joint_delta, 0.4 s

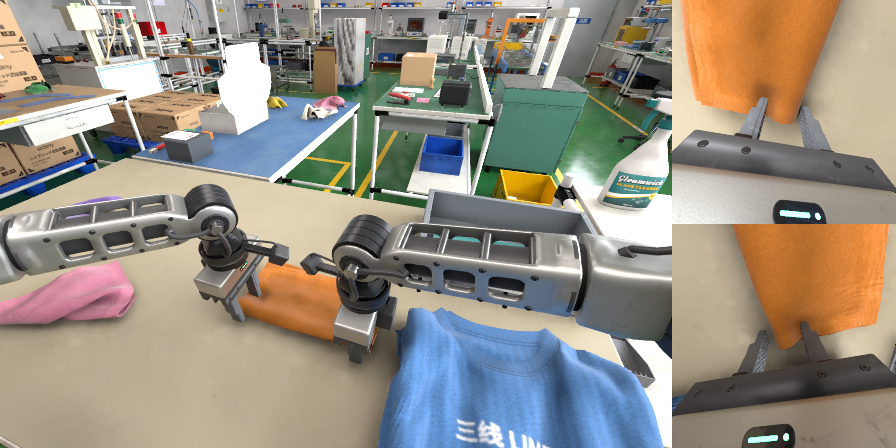R joints 85 -4 -101 79 -100 78 -5, 419 96 18, 12 1 -99, 99 0 12, 45. L joints 62 67 -73 110 -108 80 -48, 423 312 18, 12 0 -99, -99 0 -12, 45. Torso joints 357. Base. Head 20 34. Camera 122 30 448, 77 28 -56, 34 -94 0

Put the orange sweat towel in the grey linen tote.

R496495500478505499482494 L502489500483504503492494 B500500500
